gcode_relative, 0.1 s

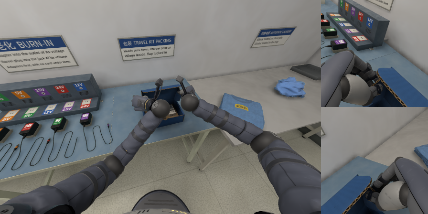R 651 -102 185, 66 42 -62, 61 -79 11, 0, tips 18 40 124, 17 53 126, 4 51 124, -12 52 120, -28 49 109. L 582 116 185, 78 3 -62, -4 -99 -10, 0, tips 17 -41 123, 20 -55 126, 4 -51 124, -12 -50 120, -28 -50 109. Head 1 46. Camera 131 3 587, 70 2 -72, 3 -100 0

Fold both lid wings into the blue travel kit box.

T1 G91 G1 X-2.6 Y-0.3 Z-2.2 A0.5 B-1.0 C0.0 S0.0
T1 M100 (index) -0.3 1.1 0.5
T2 G91 G1 X-2.4 Y-1.2 Z-2.3 A0.6 B-1.1 C0.1 S0.0
